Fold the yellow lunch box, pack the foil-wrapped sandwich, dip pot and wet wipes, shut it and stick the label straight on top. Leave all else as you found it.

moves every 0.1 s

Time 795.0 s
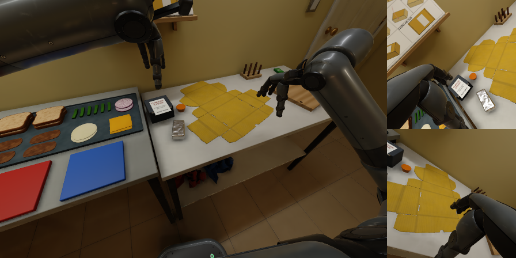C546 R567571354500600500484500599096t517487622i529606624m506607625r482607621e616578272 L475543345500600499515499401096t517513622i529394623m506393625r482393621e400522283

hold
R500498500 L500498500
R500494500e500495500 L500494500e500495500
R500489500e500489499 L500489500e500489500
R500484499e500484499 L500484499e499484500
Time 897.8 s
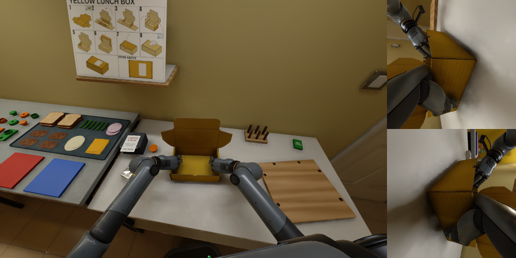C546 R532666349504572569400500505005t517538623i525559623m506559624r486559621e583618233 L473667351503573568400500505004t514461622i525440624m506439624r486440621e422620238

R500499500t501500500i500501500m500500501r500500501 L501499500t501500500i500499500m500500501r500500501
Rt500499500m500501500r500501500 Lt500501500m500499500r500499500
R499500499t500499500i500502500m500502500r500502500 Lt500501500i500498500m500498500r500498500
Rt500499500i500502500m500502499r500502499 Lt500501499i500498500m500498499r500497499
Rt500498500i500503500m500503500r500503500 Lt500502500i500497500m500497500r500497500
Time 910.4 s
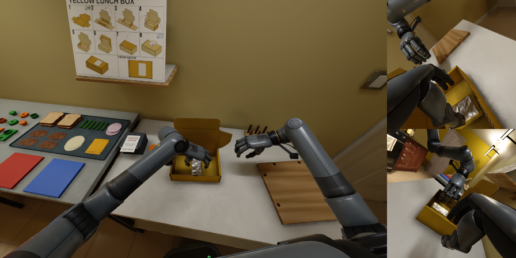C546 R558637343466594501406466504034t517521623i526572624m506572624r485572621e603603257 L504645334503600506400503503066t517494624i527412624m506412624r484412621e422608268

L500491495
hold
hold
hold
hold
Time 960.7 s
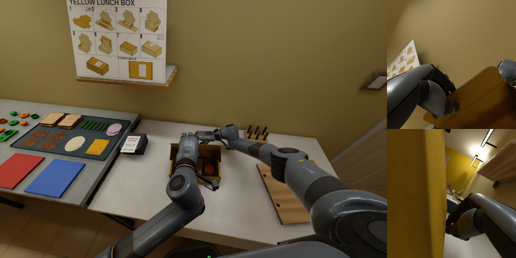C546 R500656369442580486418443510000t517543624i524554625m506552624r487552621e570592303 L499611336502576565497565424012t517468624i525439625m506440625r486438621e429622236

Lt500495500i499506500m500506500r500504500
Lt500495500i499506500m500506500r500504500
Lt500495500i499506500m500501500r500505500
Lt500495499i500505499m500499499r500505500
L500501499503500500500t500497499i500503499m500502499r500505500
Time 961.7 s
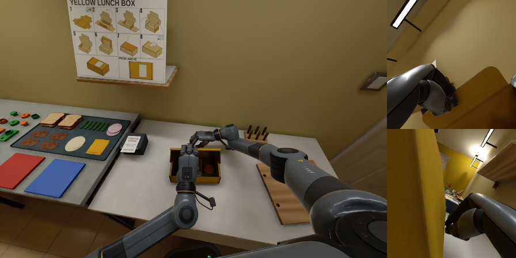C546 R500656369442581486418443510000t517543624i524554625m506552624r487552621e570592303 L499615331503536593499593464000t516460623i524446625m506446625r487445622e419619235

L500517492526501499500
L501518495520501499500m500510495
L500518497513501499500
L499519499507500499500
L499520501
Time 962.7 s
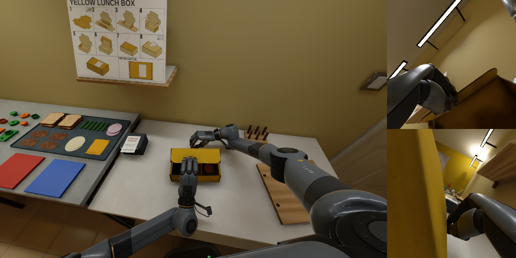C546 R500656369442581486418443510000t517543624i524555625m506552624r487552621e570592303 L499627328504510599499600490000t516461623i524447624m506446624r487447621e421619242

hold
hold
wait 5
L499506503497500500500t505476489i499515494m500508496r500504498
L499509502496500500500t502489497i499506498m500503499r500502499
L499512501495500500500t499500500i500499500m500499500r500499500
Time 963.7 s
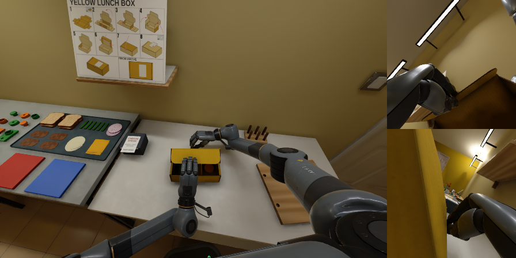C546 R500656369442581486418443510000t517543624i524555625m506552624r487552621e570592303 L499629327504512599499599488000t517462624i524447625m506446624r487447621e421619242

L499513501495500500500t500500499
L499514502495500500500t500500499i500499500m500499500r500498500
L499514503495500500500t500500499i500499499m500499499r500498500
L499515503495500500500t500501499i500496499m500498499r500496500
L499516503495500500500t501506499i501490499m500492499r499492500
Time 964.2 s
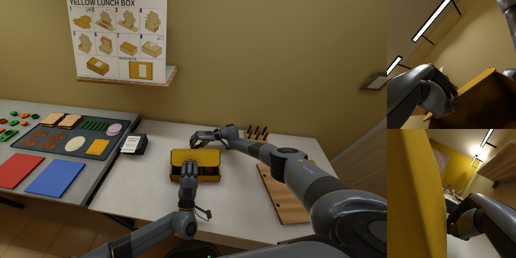C546 R500656369442581486418443510000t517543624i524555625m506552624r487552621e570592303 L499635327504519598499598481011t516468624i525442625m506439625r487443621e421619240

L499514504495500500500t501513499i501485499m500489499r499485500
L499510503494500500500t501518499i502481500m500482499r499485500
L499501499488499500500t500518500i502483500m500483499r498483500
L499491496482499501500t500515501i501486501m500478499r498482500
L499484494479500501500m500488500r499486499
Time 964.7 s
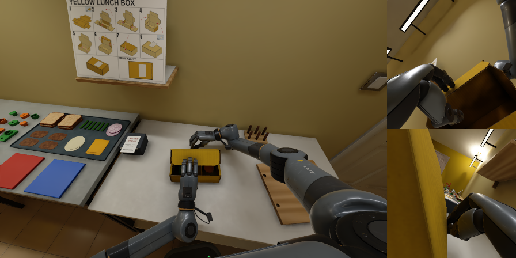C546 R500656369442580486418443510000t517543624i524555625m506552624r487552621e570592303 L499638326503537593498593463057t517489623i527417624m506414623r484419621e419619235

L499479495479500500500t500504500i500495500m500497501r499491499
L498470499479501500500i500498500m500504502r500498500
L498462502480501500500m500504501r500501500
L496456505480501499500e516505488
L495457507480501499500i500501500r500501500e520506503
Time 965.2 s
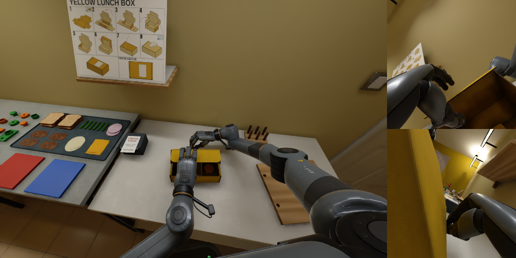C546 R500656369442580486418443510000t517543624i524555625m506552624r487552621e570592303 L497621326505570571498571430064t517493623i527412625m506413624r484412621e422621223

L497468509482502500500e521506513
L499482511485502500500e520505519
L500492516489500500500
L501495522492500501500
L502498528493500501500e510498533
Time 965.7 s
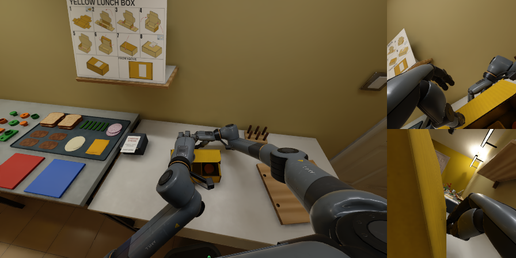C546 R500656369442580486418443510000t517543624i524555625m506552624r487552621e570592303 L497612333507586550496551414064t517493623i527413625m506413624r484413621e432623234

L501499530493500500500e501494540
L500498520e497494528
Le498497510
L499500499
hold
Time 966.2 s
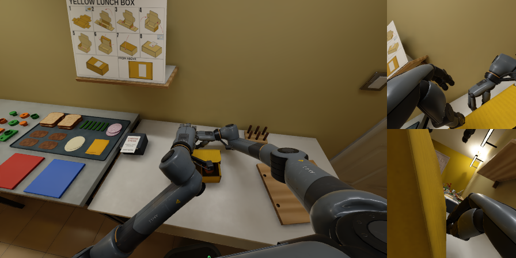C546 R500656369442580486418443510000t517543624i524555625m506552624r487552621e570592303 L497612341507589545496545411064t517493623i527413625m506413624r484413621e432621245

hold
hold
hold
hold
hold
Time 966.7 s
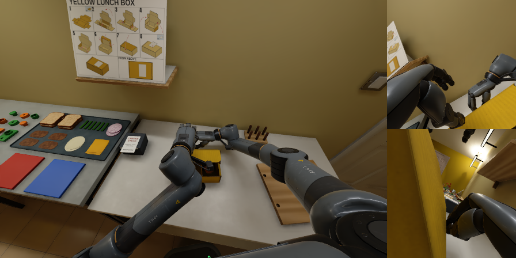C546 R500656369442580486418443510000t517543624i524555625m506552624r487552621e570592303 L497612341507589545496545411064t517493623i527413625m506413624r484413621e432621245

hold
hold
hold
hold
hold
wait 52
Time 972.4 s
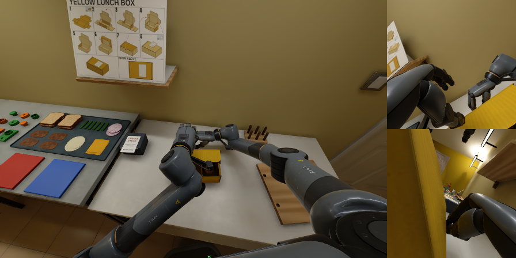C546 R500656369442580486418443510000t517543624i524555625m506552624r487552621e570592303 L497612341507589545496545411064t517493623i527413625m506413624r484413621e432621245

hold
hold
R498500499500498500500 L500508495500498500500
R497500498500497500500 L500517489500497500500
L500521485
R499500498500499500500 L500519484500499500500
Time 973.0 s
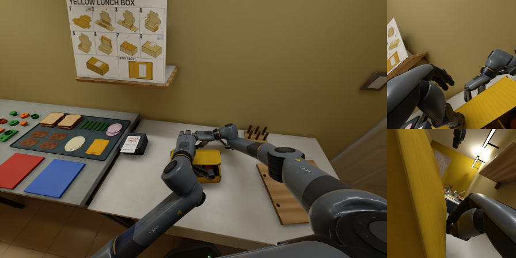C546 R499656368443580484418443508000t517543624i524554625m506552624r487552621e568592304 L497618336506589545499545411064t517493623i527413625m506413624r484413621e431622239

L500520484
L500521485
L500521489
L500522493e492499491
L500523498t500502500
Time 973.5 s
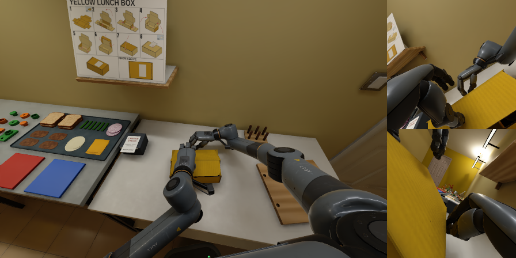C546 R499656368443580484418443508000t517543624i524554625m506552624r487552621e568592304 L497630330506589545499545411063t517493623i527413625m506413624r484413621e428622231

L500524501
L500523506
L499520511
L500519513502500500500
L500520512504500500500t501496501
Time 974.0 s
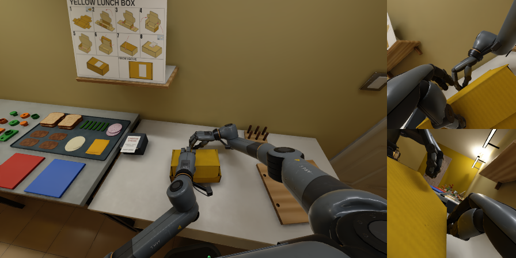C546 R499656369443581484418443508000t517543624i524554625m506552624r487552621e568592304 L497641334505589546499546411069t516499623i527413625m506413624r484413621e428622231

L499519508t501494501
R499500498 L498517504501500500500t501492501
L498514503496500500500t501488501
L498510504491499500500t501486501e502500509
Rt500504499 L498506504487499501500t500485501
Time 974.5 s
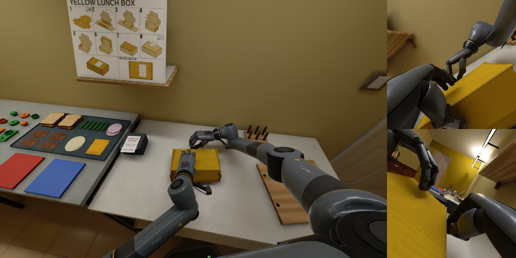C546 R499656369443581485418443508000t517543624i524554625m506552624r487552621e567592304 L497648334506593537499537407071t517500623i527413625m506413624r484413621e428622232

L499506503485500501500t500484501
L499506499484500500500t500485501
Rt501503499 L499507495484500500500t500485500
L499509494486500501500t500493500i500501500r500502500
L499509493488500501500i500503500m500505500r501506500
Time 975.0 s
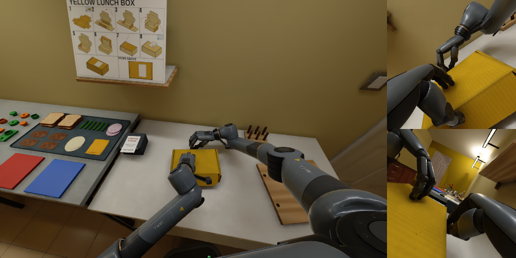C546 R499656368443580484418443508000t517543624i524554625m506552624r487552621e568592304 L497652331505599510499510401063t517491624i527413625m506408624r484414621e432622237

L500507494491500500500i500504500
L500505496495500500500t500496500m500506500r500498500
Rt500504499 L500505496497500500500t499505500i500498500m500505501
Lm500506501
Lm500507501
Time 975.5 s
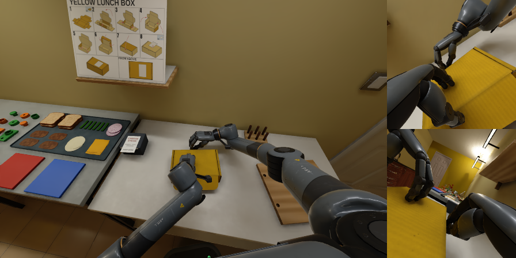C546 R499656368443580484418443508000t517543624i524554625m506552624r487552621e568592304 L497652330505600505499505400065t517492624i527414625m506408624r484413621e434622238

Rt500503499 Lm500508501
Lm500509501
Lm500510501
L500506498m500511501
Lm500512500
Lm500512500
Lm500512500
Li500501500m500509500r500501500
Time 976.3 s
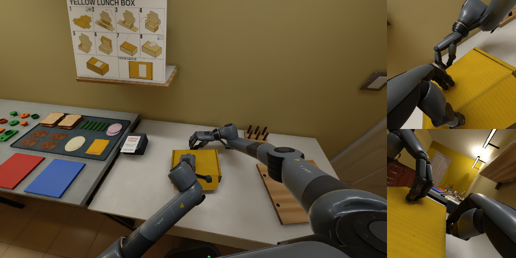C546 R499656368443580484418443508000t517543624i524554625m506552624r487552621e568592304 L497652330505600506499506400064t516494624i527414625m506412625r484413621e434622238

R500497504t501501499i500500499m500501500r500502500 L500499497t500495500i499506500m500508500r501506500e496498505
R500492510t500492500i501506500m500508500r499508500 L499488497t500490500i499512500m500512500r501512500e494497510
R504486513503502497500t500485500i501514501m500512500r499516501 L496479498499505500500t500489500i499512500m500512500r501512500
R512479511507505494500t500483500i501513500m500514500r499512500e539487498 L492476496502514501500t500490500i499511500m500512500r501511500
R526470507510506492500m500510500r499508499 L480479489504521502500t500491500i500505500m500505500r500505500
